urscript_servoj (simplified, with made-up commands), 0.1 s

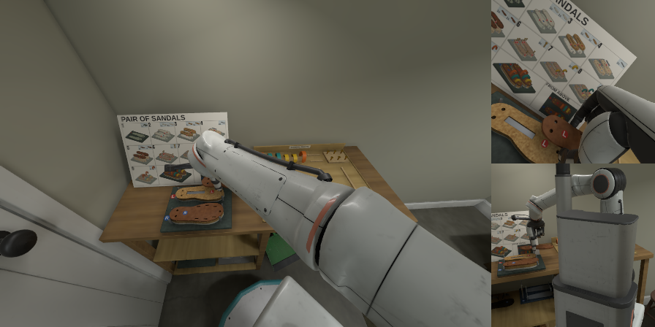R joints -80 2 109 -43 47 40, 220 555 889, 0 0 -100, 69 72 0, 28, tips 22 32 177, 22 100 178, 9 64 89, -14 61 79, -31 60 72. Torso joints 321. Base. Head 43 46. Camera -1 213 1389, 51 47 -72, 68 -73 0
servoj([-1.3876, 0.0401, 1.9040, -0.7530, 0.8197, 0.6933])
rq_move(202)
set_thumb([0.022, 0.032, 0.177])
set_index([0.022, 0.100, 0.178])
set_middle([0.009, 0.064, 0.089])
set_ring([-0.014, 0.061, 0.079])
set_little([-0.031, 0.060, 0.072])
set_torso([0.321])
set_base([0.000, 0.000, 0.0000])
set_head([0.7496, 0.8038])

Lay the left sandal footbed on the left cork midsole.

servoj([-1.4799, 0.0994, 1.8363, -0.8006, 0.8752, 0.7745])
rq_move(231)
set_thumb([0.024, 0.058, 0.170])
set_index([0.025, 0.076, 0.172])
set_ring([-0.015, 0.062, 0.079])
set_little([-0.031, 0.059, 0.072])
